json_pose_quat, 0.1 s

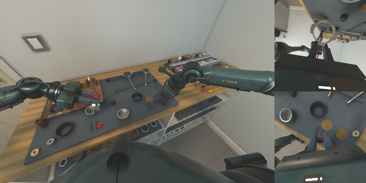R 425 -164 93, 28 40 -88, 82 -57 0, 23. L 400 131 151, 0 -90 -43, 100 0 1, 20. Base. Camera 110 -12 458, 71 -10 -70, -14 -99 0
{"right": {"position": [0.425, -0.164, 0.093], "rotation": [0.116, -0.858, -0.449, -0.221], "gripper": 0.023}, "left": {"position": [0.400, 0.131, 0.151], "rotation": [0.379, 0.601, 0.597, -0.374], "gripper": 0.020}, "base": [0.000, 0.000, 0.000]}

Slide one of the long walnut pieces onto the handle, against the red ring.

{"right": {"position": [0.420, -0.131, 0.135], "rotation": [0.116, -0.856, -0.454, -0.221], "gripper": 0.000}, "left": {"position": [0.401, 0.132, 0.152], "rotation": [0.380, 0.600, 0.596, -0.374], "gripper": 0.000}}
